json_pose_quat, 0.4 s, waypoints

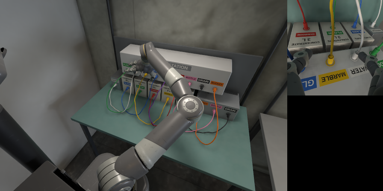R 704 255 1072, 37 35 -86, -19 94 30, 114, tips 0 -69 177, 30 124 157, 0 68 178, -30 124 158. Base. Camera -73 -213 1648, 65 40 -65, 50 -87 -2
{"arm": {"position": [0.704, 0.255, 1.072], "rotation": [0.202, -0.062, 0.963, 0.167], "gripper": 0.114, "thumb": [0.000, -0.069, 0.177], "index": [0.030, 0.124, 0.157], "middle": [0.000, 0.068, 0.178], "ring": [-0.030, 0.124, 0.158]}, "base": [0.000, 0.000, 0.000]}

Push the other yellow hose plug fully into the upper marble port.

{"arm": {"position": [0.686, 0.230, 1.125], "rotation": [0.206, -0.066, 0.968, 0.128], "gripper": 0.131, "thumb": [0.000, -0.083, 0.173], "index": [0.030, 0.125, 0.157], "middle": [0.000, 0.071, 0.178], "ring": [-0.030, 0.124, 0.157]}, "base": [0.000, 0.000, -0.001]}
